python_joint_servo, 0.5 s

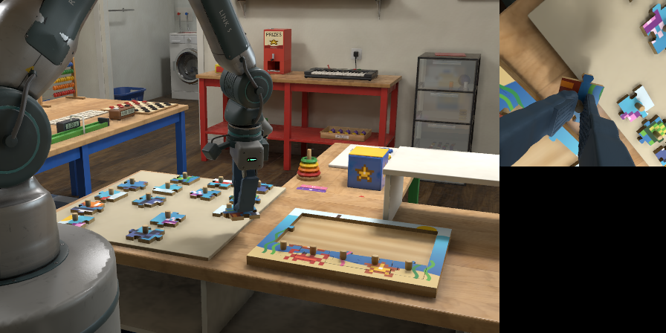R joints 14 33 117 17 26 17, 520 -86 68, 11 11 -99, 70 69 15, 9. Torso joints 175. Base. Camera -434 -660 461, 83 49 -27, 50 -86 0
arm.servo_j([0.239, 0.573, 2.048, 0.299, 0.455, 0.291])
arm.gripper.move(0.009)
torso.move(0.175)
base.move(0.000, 0.000, 0.000)

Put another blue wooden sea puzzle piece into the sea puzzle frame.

arm.servo_j([0.409, 0.666, 1.859, 0.235, 0.687, -0.552])
arm.gripper.move(0.000)
